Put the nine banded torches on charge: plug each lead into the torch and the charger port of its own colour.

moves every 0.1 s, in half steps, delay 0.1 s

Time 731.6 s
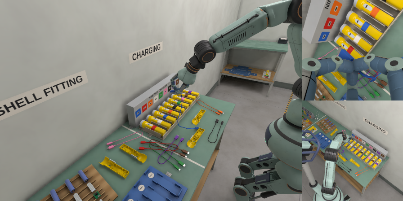C532 R527603432459588525571548448000t500494632i508504634m492504633e633508413

R421570486501506508500
R423568487503504508500
R423568487503504508500
R423570487501504506500
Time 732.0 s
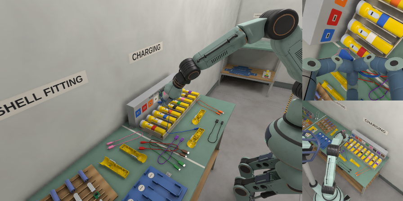C532 R510619429456585528566552446000t500494632i508504634m492504633e616521411

R426570495505502509500
R435568504509502513500
R455554510512502517500
R471542513514500517500
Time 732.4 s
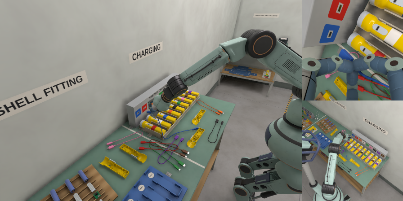C532 R495635429450580534560560448000t500494632i508504634m492504633e600540409

R481530510513498515500
R485524509509500513500
R487520509507500509500t500506496i489494491m511494492
R489516507505500507500
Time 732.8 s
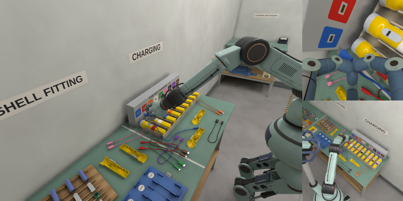C532 R491641431443572539555569453000t500494632i508504634m492504633e597545409

R493506505
R498502502m511494491
hold
hold
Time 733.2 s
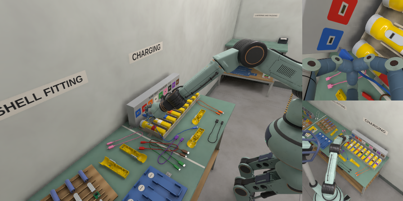C532 R490642432442571540554571454000t500494632i508503634m493504633e596546409

hold
R493498507
R484496517502500502500
R482496520502500504500
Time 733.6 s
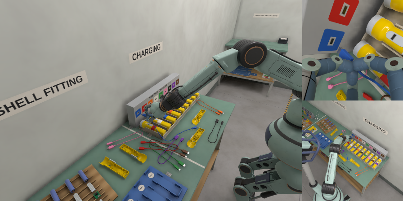C532 R489642433442570540554571454000t500494632i508503634m493504633e596546409

R482496518502500504500
R487500511
R491502505
R492504501
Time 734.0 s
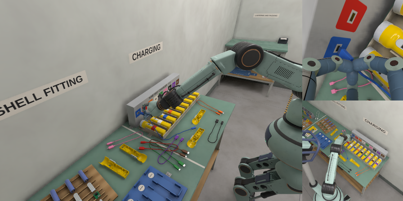C532 R486641436440569541552572455000t500494632i508503634m493504633e595549410

R492504501
R492506501
R492506501
R490502503
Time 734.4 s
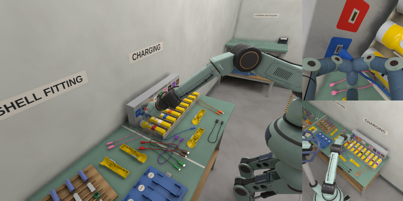C532 R484643436440569541552572455000t500494632i508503634m493504633e594551410

R491498507
R491498509t500507495i488494490
R489498511t500508494i486493489m513493489
Rt500508494i485492488m514492488
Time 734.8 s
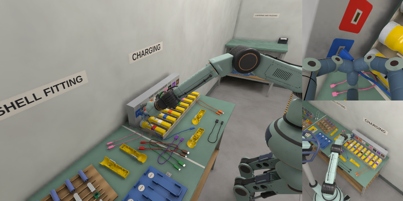C532 R482642437440569541552572455000t500494632i508504633m492504633e593553411

R493500505t500509494
Rm515491488
Ri485492487
hold
R491502505
R489502507
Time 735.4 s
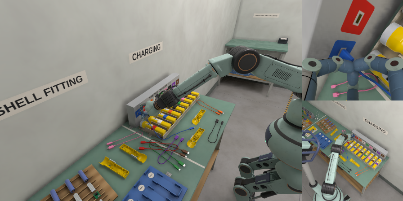C532 R482642438440569541552572454000t500495632i508504634m493505633e593553411

hold
hold
R498502504
R502500500
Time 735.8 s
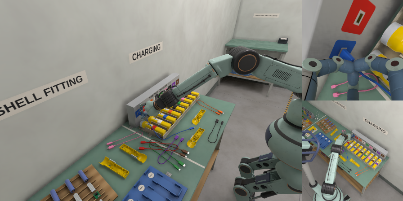C532 R481642438440569541552572455000t500495632i508505633m493505633e593554411

hold
hold
hold
Rt500504496i489494491m510494491
Rt500495499i499499496m500499496
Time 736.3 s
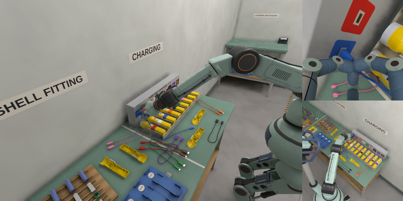C532 R482642438440569541552572455000t500495632i508505634m493505634e593553411

Rt500489501i506503499m494503499
Rt500489502i508505500m493505500
Rt500493501m493505501
Ri503502501m497502501
